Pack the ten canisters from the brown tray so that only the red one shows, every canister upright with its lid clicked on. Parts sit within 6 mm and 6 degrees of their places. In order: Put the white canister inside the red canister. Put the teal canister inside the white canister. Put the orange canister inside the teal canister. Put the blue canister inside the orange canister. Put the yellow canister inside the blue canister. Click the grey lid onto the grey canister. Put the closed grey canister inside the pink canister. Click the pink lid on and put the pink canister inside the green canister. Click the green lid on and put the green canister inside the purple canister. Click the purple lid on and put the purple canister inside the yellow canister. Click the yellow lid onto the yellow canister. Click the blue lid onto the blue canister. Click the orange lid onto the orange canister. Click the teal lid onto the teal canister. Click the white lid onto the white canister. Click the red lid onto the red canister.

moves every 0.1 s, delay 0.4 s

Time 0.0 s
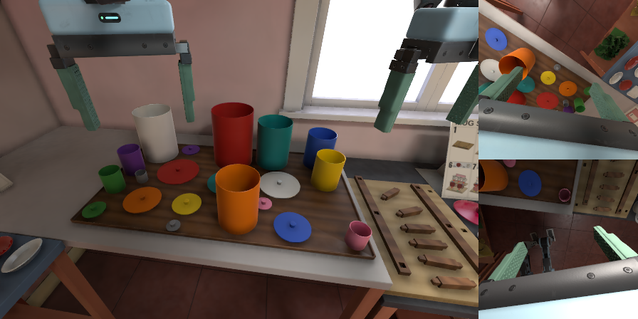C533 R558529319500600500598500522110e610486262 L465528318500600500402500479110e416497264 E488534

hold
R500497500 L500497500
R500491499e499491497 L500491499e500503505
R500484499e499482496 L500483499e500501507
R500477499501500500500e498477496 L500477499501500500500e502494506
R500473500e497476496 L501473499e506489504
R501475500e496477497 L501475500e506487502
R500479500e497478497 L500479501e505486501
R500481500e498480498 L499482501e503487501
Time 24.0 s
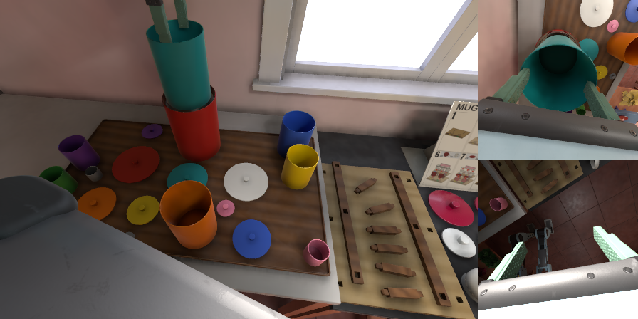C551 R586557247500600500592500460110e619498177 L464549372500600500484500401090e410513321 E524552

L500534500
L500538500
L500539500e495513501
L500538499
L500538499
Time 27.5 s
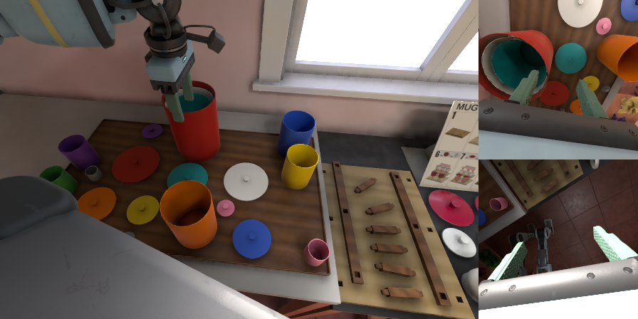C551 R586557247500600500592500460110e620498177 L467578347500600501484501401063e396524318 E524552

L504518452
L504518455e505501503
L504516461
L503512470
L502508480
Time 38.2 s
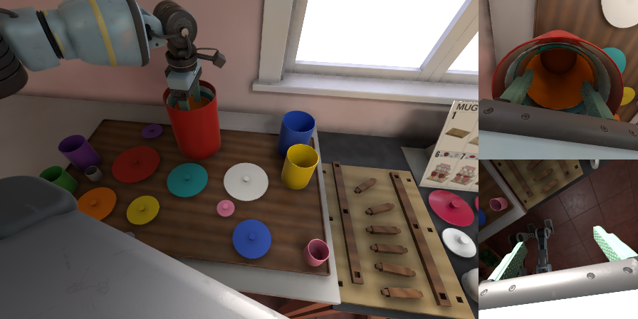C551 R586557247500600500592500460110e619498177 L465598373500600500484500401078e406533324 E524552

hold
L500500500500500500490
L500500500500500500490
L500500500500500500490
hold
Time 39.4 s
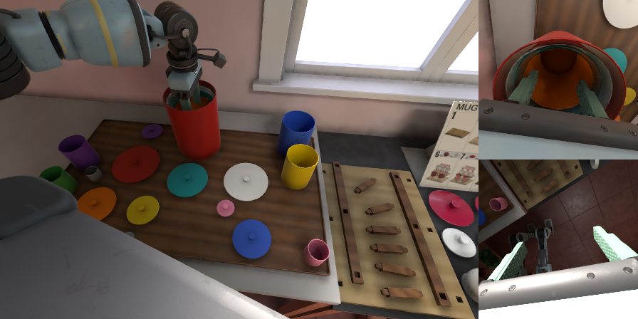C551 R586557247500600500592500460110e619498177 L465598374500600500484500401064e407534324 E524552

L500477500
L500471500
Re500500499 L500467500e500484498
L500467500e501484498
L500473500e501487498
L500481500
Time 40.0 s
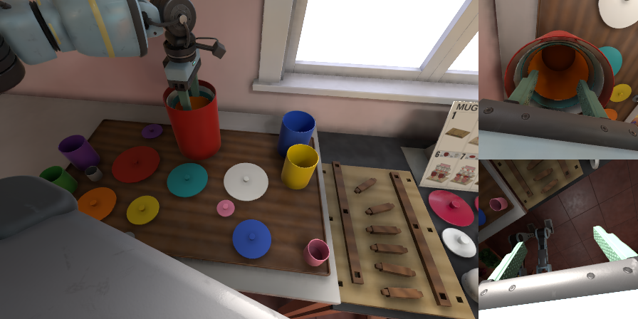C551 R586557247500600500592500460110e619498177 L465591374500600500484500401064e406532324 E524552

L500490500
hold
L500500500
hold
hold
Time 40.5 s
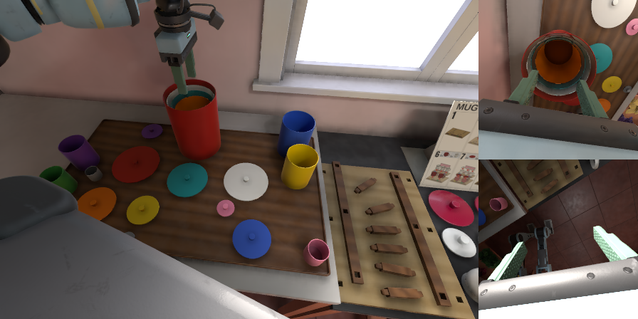C551 R586557247500600500592500460110e619498177 L465577374500600500484500401064e407525323 E524552

B500496498
B500490495
B500483491
B500476487
B500471484
B500468482
B500467482
B500467482
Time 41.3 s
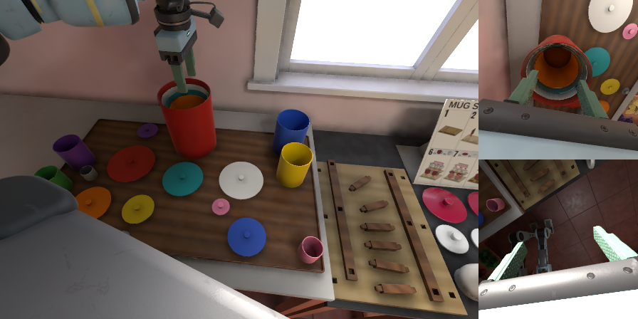C551 R586557247501600500592500460110e620498176 L465577374500600500484500401064e407524323 E524552

B500469483
B500472484
B500477487
B500483491
B500490495
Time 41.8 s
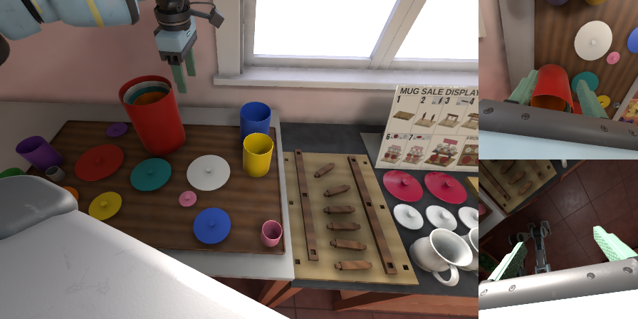C551 R586557247500600500592500460110e619498177 L465576374500600500484500401064e407524323 E524552

hold
hold
B500500500
E500491
E500475
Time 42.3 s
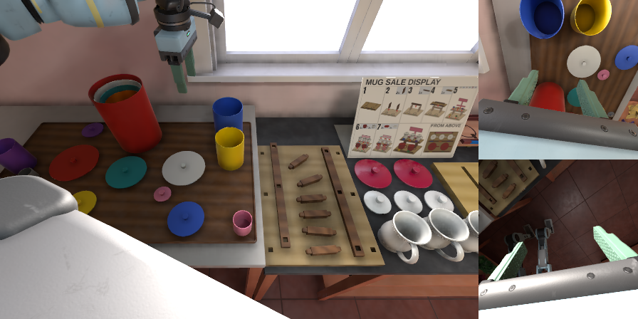C551 R585557247500600500592500460110e619498177 L464576374500600500484500401064e406524323 E524552

E500464
E500468
hold
hold
hold
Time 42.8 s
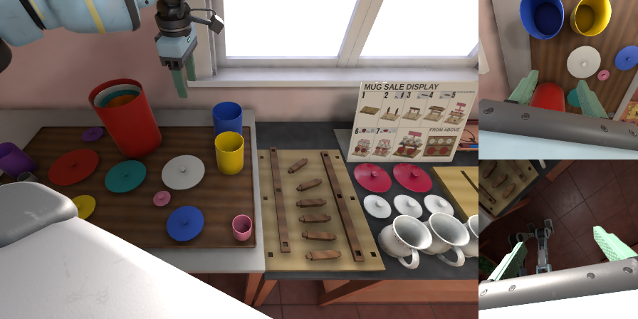C549 R585558246500600500592500460110e619499176 L465577373500600500484500401064e407525323 E524550

hold
hold
hold
L505504502500502500487
L511509505500504500500
L519515508500505500500
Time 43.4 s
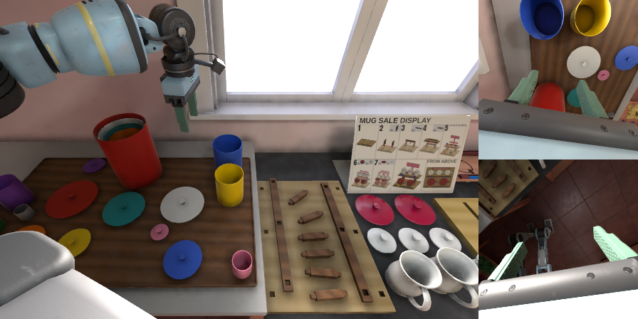C543 R586560245500600500592500460110e619501175 L465579372500600500484500401064e407527321 E524544

L524519511500507500500
L529524513500509500500
L532526515500510500500
L530525514500510500500
L526521512501508500500
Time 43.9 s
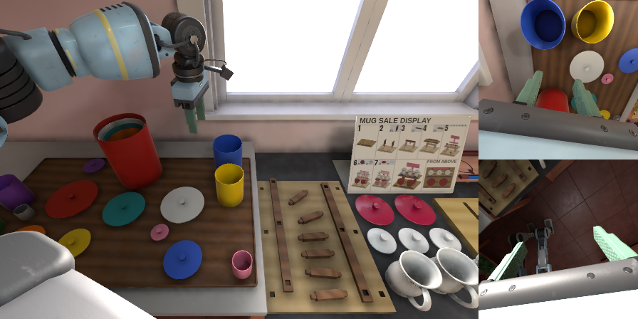C543 R586560245500600500592500460110e619501175 L471584374500600500478500402051e412528323 E524543

L519516509501506500500
L513511506500505500500
L507506503
hold
hold
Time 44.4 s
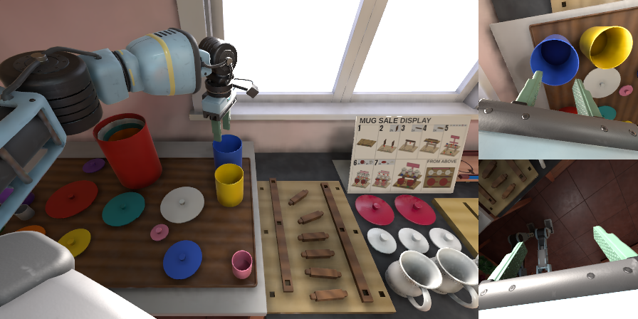C543 R585560245500600500592500460110e619501175 L486596381500600500462500407051e430535326 E524543

hold
L499505500
L499512500
L499517499
L499518499
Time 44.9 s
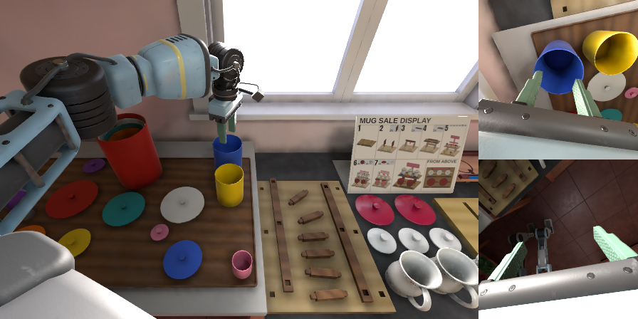C543 R586560245500600500592500460110e619501175 L488598382500600500459500409051e436537326 E524543

L499516500
L500513500
L500507500
L500503500
hold
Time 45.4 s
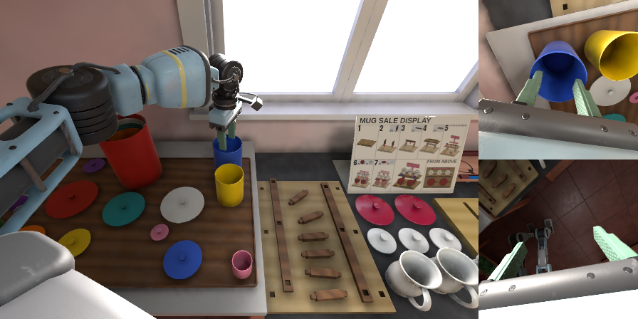C543 R586560245500600500592500460110e619501175 L488606382500600500459500409051e436541327 E524543

hold
L500499500500500500518
hold
L500499500
hold
hold
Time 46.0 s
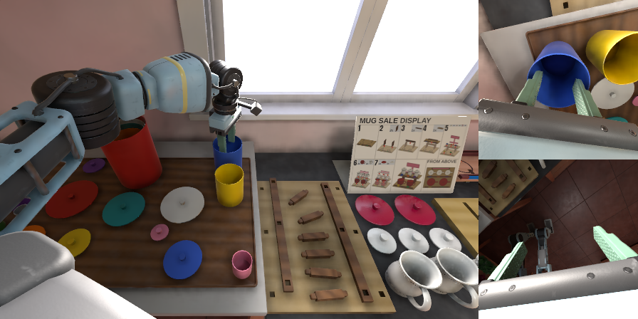C543 R586560245500600500592500460110e619501175 L488608382500600500459500409051e436542327 E524543

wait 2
L500493500
L498487500
L493480500501498500500
L487475499500497500500
L481467499500496500500
L477461499500495500500
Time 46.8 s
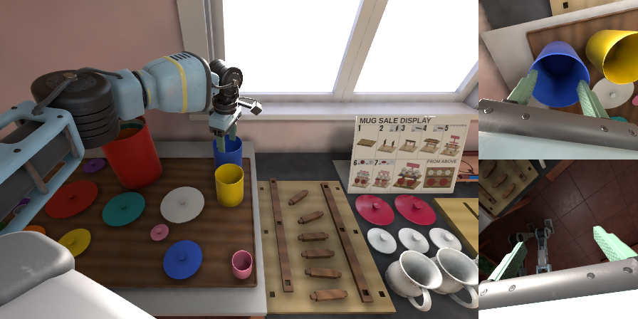C543 R586560245500600500592500460110e619501175 L488608382500600500459500409066e436542326 E524543

L474457498500495500500e476476496
L473455498500495500500
L472455498500495500500
L473455498500494500500
L473455499500494500500
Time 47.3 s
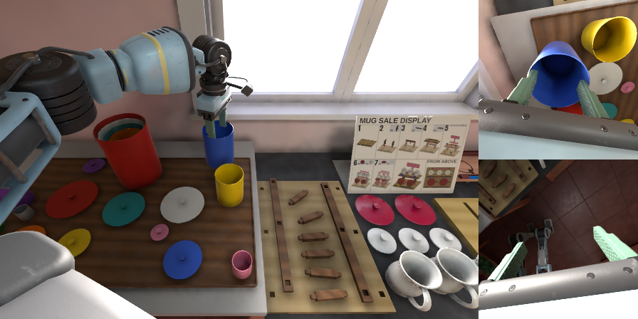C543 R586560245500600500592500460110e619501175 L480593382500600501465500406066e427534326 E524543

L474457499500495500500
L474463499500495500500
L474470499500495500500
L466478499500493500500
L457484498500491500500
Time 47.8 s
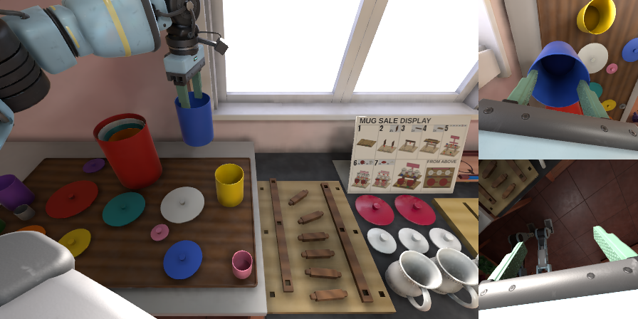C543 R586560245500600500592500460110e619501175 L465568381500600501475500403066e416523323 E524543

L450487497500490500500
L450488497500490500500e472495486
L450490497500490500500e474497487
L450493498500490500500
L455501498500491500500
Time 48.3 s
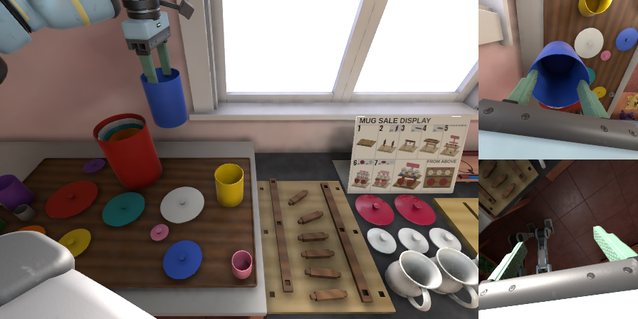C543 R586560245500600500592500460110e619501175 L450554380500600500485500401066e405519318 E524543

L462509498500492500500
L475513499500495501500
L488514500
L496509500500499500500
hold
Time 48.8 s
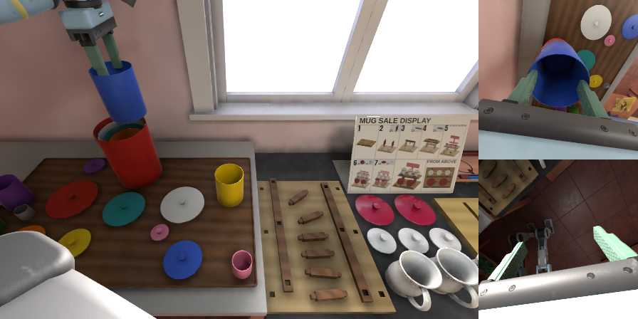C543 R586560245500600500592500460110e619501175 L420550379500600500505500400066e391519312 E524543

hold
hold
L501506501
L501514502
L500520501
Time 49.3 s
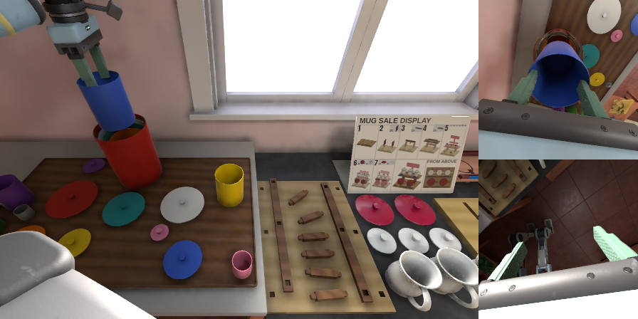C543 R586560245500600500592500460110e619501175 L413556379500600500511500401066e387522309 E524543

L499520500
L499517500
L500513500
L501511500
L500510500
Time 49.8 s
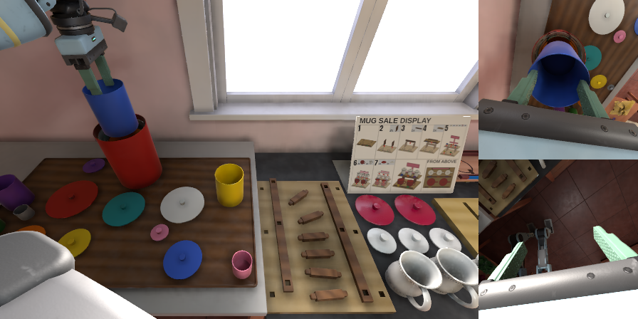C543 R586560245500600500592500460110e619501175 L413562379500600500511500401066e386524309 E524543

L500510500
L500511500
L500515500
L500521499
L500528500e497507499
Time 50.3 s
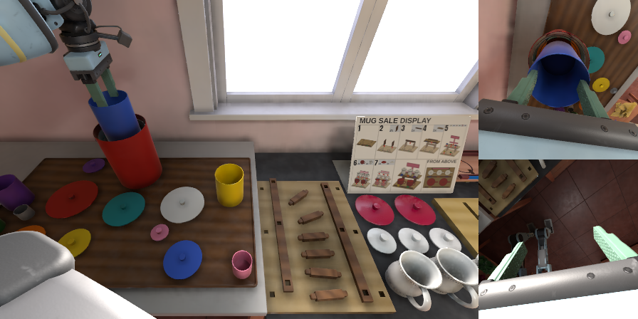C543 R586560245500600500592500460110e619501175 L413569379500600500511500401066e384528309 E524543

L500534500e497506498
L500536500e498509500
L500537500
L500535500
L500531500
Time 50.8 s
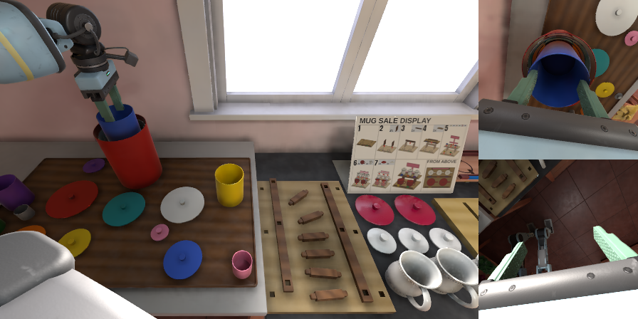C543 R586560245500600500592500460110e619501175 L413582379500600500511500401066e383531309 E524543

L500524500
L500516500
L500511500
L500508500
L500504500
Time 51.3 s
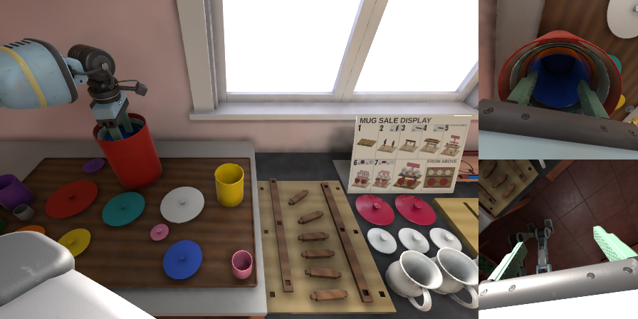C543 R586560244500600500592500460110e619501175 L413600379500600500511500401066e382536309 E524543

hold
hold
L500501500500500500490
L500501500500500500490
L500501499500500500490
L500500499500500500483
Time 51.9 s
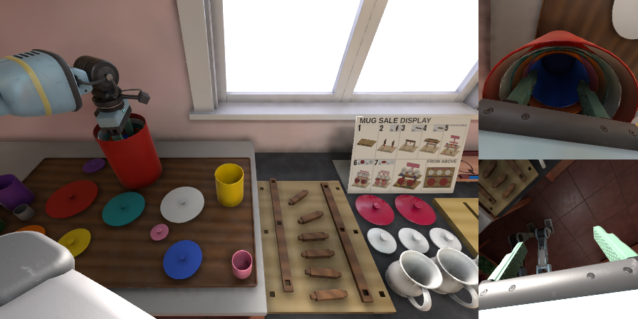C543 R585560245500600500592500460110e619501175 L413605379500600500511500401066e383538309 E524543

L500500500
hold
hold
hold
L500495500
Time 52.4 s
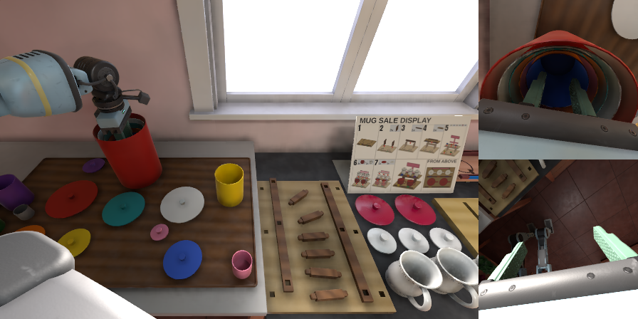C543 R585560244500600500592500460110e619501175 L413605379500600500510500401039e383538309 E524543

L500488500
L500478500
L500470500
L500464500
L500462500e501485498
L505466498
L513474496500499500500
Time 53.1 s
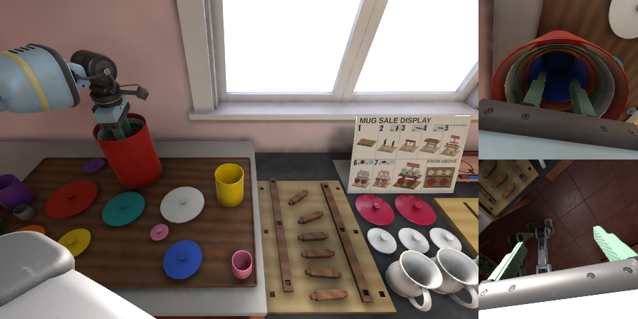C543 R585560244500600500592500460110e619501175 L413600379500600500510500401039e382537309 E524543

L524484492500498500500
L536491488500496500500
L545498486500495500500
L549503485500495500500
L549507484500496500500
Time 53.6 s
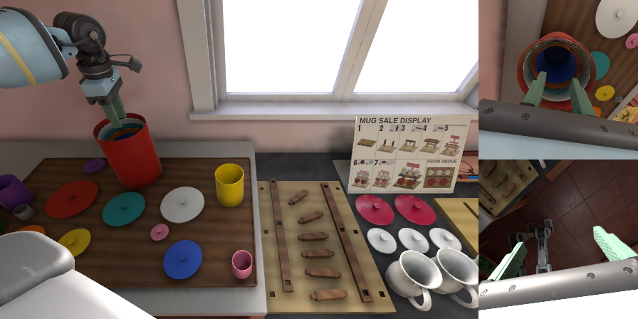C543 R586560245500600500592500460110e619501175 L416582378500600500511500401039e383531309 E524543

L549509484500496500500e518497511
L548513485500495500500e521496512
L546518485500495499500
L545522485499496499500
L545522486499496500500
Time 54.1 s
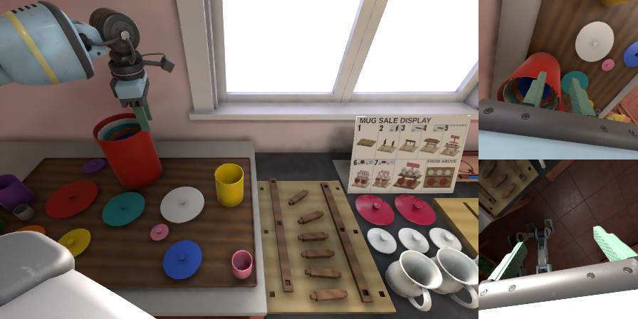C543 R585560245500600500592500460110e619501175 L439581371500600501519501402039e389530313 E524543

L545521486500495500500
L545521486500495499500
L543520486500496499500e531502511
L539519487500497500500e529503508
L532514490500497500500e524505506
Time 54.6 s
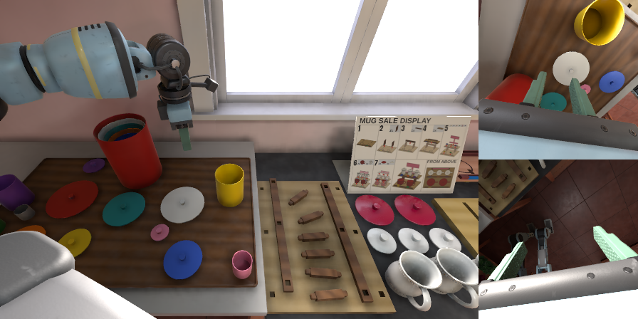C543 R586560245500600500592500460110e619501175 L465591363499600500527500404039e402531319 E524543

L524511493e518505504
L514507496500498499500e510502502
L506503498
L501500500501500500500
hold
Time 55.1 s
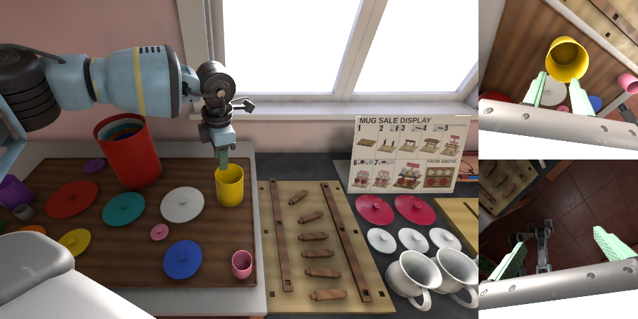C543 R586560245500600500592500460110e619501175 L486601356500600500534500406039e417533325 E524544

hold
L500505500
L500511500
L500516500
L500518500
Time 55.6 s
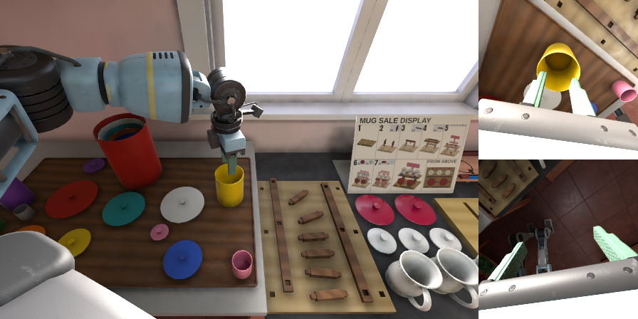C543 R586560245500600500592500460110e619501175 L490603355500600501536501407039e420534325 E524543

L499516500
L500513500
L500507500
hold
hold
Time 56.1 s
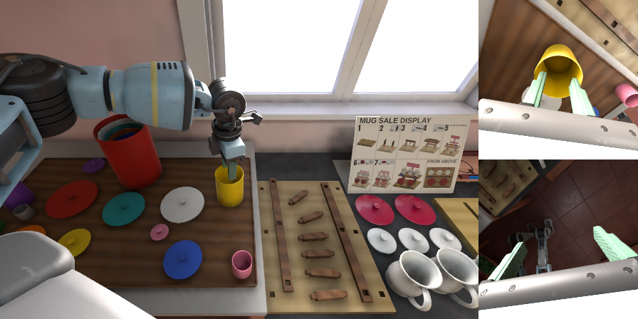C543 R586560245500600500592500460110e619501175 L490609355500600501536501407039e421537325 E524543

L500499500500500500518
hold
L500499500
L500499500
hold
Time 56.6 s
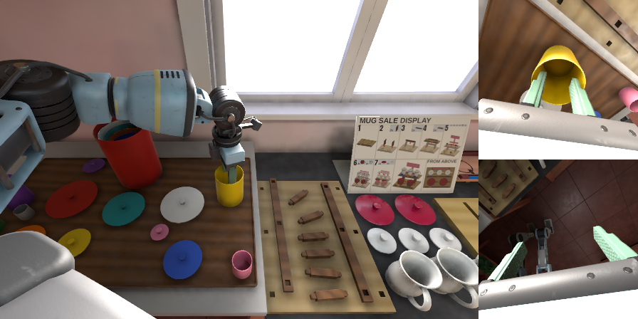C543 R586560245500600500592500460110e619501175 L490613355500600501536501407039e421538326 E524543

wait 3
L500493500
L499487500
L496480501
L490476503
L481469506
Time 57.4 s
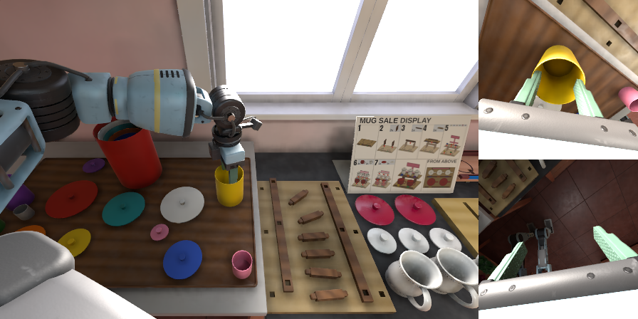C543 R586560245500600500592500460110e619501175 L490612355500600501536501407054e421538326 E524543

L474464508
L469460510
L468460510e477484491
L468459510e478484490
L468459510e481483490
